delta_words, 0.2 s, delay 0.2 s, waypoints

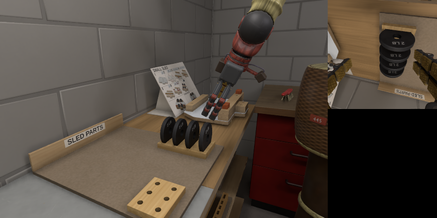R 164 211 700, -28 88 38, -43 24 -87, 128. Base. Camera 390, -1 29 96, 100 3 0

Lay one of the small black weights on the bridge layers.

R left 4 down 46 near 21 tipnear 1 cw 2 tipleft 5 B500500500
